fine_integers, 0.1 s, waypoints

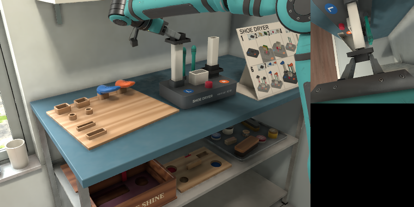R 729 -25 266, -14 -87 -47, 99 -15 0, 41. Camera -53 698 471, 71 -57 -41, -64 -77 -3
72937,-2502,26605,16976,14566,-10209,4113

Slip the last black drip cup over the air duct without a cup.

73073,-2327,25963,16971,14568,-10210,137
